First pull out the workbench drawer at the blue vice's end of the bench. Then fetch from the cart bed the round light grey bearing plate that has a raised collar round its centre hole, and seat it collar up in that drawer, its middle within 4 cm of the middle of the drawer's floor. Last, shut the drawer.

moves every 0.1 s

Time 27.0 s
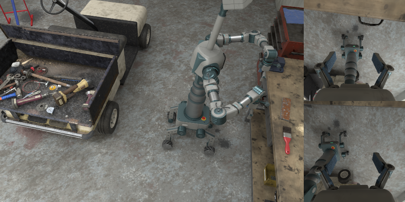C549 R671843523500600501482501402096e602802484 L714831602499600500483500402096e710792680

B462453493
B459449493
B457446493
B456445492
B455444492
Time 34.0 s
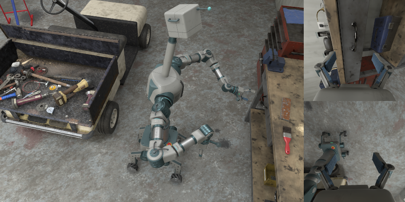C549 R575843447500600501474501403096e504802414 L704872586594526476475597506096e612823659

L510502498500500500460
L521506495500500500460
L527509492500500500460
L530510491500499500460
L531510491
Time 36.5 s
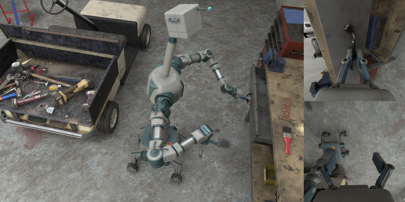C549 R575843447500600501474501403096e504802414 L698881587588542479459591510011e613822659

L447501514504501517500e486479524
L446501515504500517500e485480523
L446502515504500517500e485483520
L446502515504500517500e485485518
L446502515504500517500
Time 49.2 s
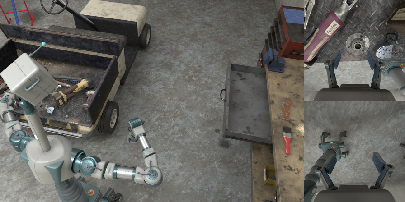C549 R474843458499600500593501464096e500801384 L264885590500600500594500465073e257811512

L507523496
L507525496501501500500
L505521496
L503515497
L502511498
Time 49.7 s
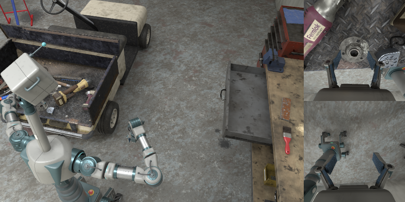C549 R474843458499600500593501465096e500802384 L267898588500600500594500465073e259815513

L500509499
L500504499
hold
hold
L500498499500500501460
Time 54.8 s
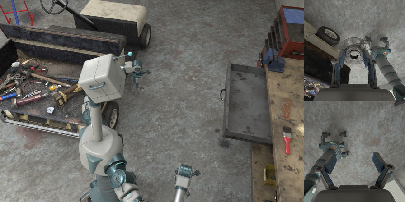C549 R540843383500600501544501410096e508802311 L479838579499600500544500410049e400794570

B521485460
B516488469
B510493480
B504497491
B503502497
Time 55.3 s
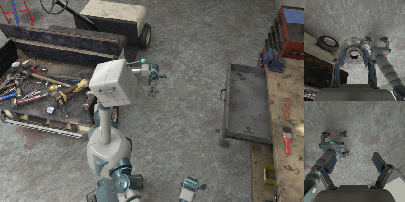C549 R544844369499600501535501406096e505802301 L504837570499600500535501406049e423794570

B508506495
B515511490
B521515485
B527520481
B533524476
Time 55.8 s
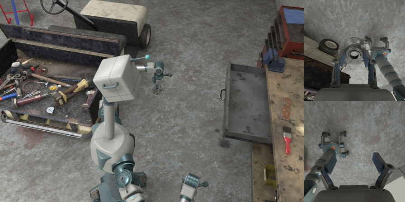C549 R547843374500600501531501405096e506801308 L515838577500600500531500405049e435794580

B538527472
B543530469
B548533466
B551536464
B553537462
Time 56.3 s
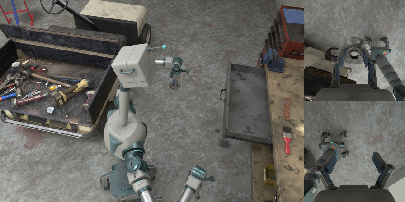C549 R556843383500600501521501402096e508801323 L545838588500600500520500402049e470794602

B557540459
B559540458
B559541458
B559540458
B559540458
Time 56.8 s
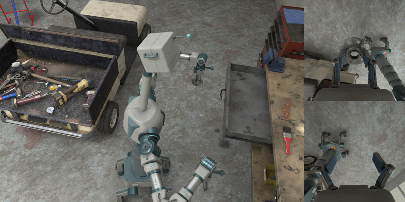C549 R572843396500600501504501400096e513802343 L596838600500600500503500400049e520794624

B557539459
B555539460
B553537462
B549534465
B545531468
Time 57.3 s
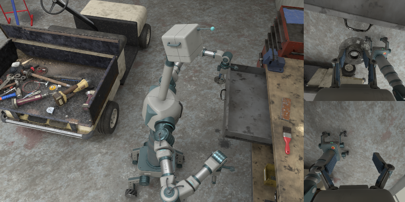C549 R587843405500600500489500401096e521802361 L641838603500600500489500401049e569794638

B540528471
B535525474
B529521479
B524517483
B517513487
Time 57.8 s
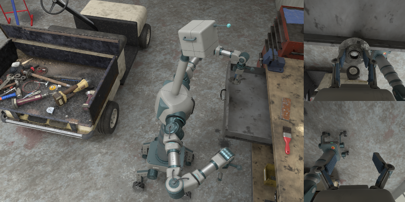C549 R597843409500600500480500402096e527802371 L669838601500600500480500402049e601794643

B511509492
hold
hold
hold
hold
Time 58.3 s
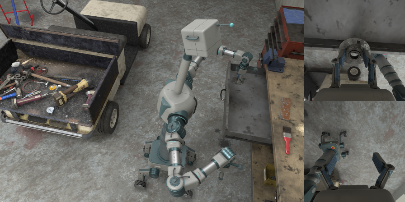C549 R598843409500600501479501402096e528802373 L673838601500600500479500402049e605794643

hold
hold
hold
hold
hold
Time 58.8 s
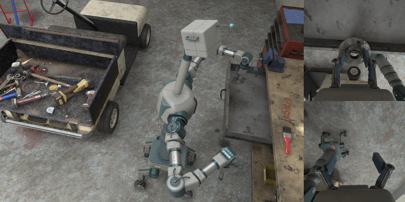C549 R599843409500600501479501402096e529802373 L673838601500600500479500402049e605794643

hold
L508507496
L518516492
L528525488500501500500
L534530485
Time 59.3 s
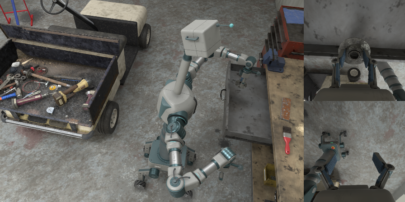C549 R599843409500600501479501402096e529802373 L682847597499600500478500403049e611795639

L537534484500501499500
L537533484
L536533484500501499500e531509467
L536533484e531511463
L536532485e531515459
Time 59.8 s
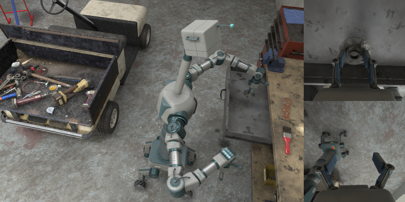C549 R599843409500600501479501402096e529802373 L700864589499600500477499403049e628800622

L535532485500501498500
L529533487
L520533491
L510531496
L502525499
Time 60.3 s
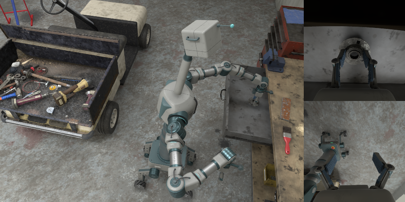C549 R599843409500600501479501402096e529802373 L714885583500600500476500403049e638811605

L499518501
L498512501500500500524
L498505500
hold
hold
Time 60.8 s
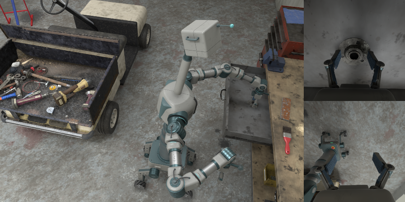C549 R599843409500600501479501402096e529802373 L714889583500600500476500403073e638814603

L498496501
L497485501
L496472501e499484505
L494459501
L491450502500500500460
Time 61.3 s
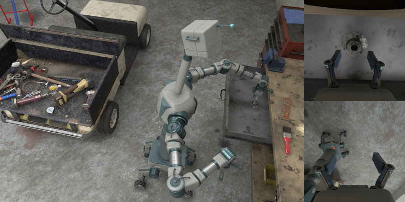C549 R599843409500600501479501402096e529802373 L713879583500600500476500403073e637808607

L483449501500500500460
L474454499500500500460
L462468496500500501460e482481528
L453481493500500501460e477485531
L447491492499500501476
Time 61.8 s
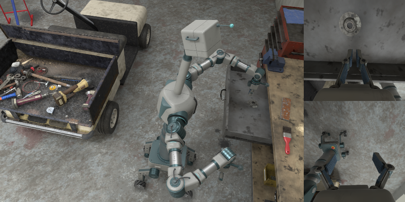C549 R599843409500600501479501402096e529802373 L694859581501600500476501403001e627797623

L446496492
L446499492
L447500491
L446500491
Re502499501 L446499491e480501517
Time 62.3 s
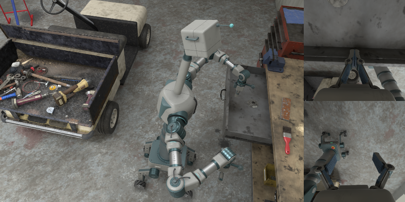C549 R599843409500600501479501402096e529801373 L669859578501600500476500403000e614798637

L446499491e481500515
L447502491
L452512493500500500500
L459525494499500499500
L474539496499500498500
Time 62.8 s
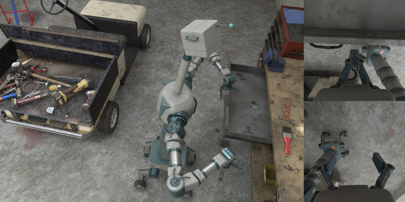C549 R599843409500600501479501402096e529801373 L643864574503600500476500403000e604801645

L489546499499500497500
L496540500499501497500
L498529501499500498500
L499514501499500499500
hold
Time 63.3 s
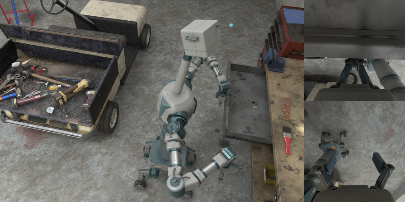C549 R599843409500600501479501402096e529801373 L640883573506600498475500403000e605807645

L499499500
hold
L501499500500500499500
L509499498499500497500e506495496
L518499496499500496500e509496495
L526499495498500494500e510500493
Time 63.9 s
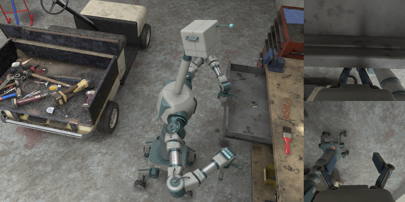C549 R599843409500600501479501402096e529801373 L645883572511599497475500403000e607806644

L529500494498500491500e510500493
L538501491497500486500
L545501489496500484500
L548501489495500482500
L548501489495500481500
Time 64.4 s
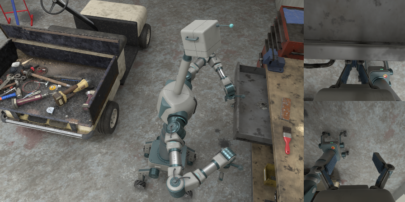C549 R599843409500600501479501402096e529801373 L667884566536593491476500403000e612807639

L547501489496500481500e515506487
L548501489496500481500e515507487
L549501489495500481500e514511487
L549501489495501481500e514515485
L549501488495501481500e515517483
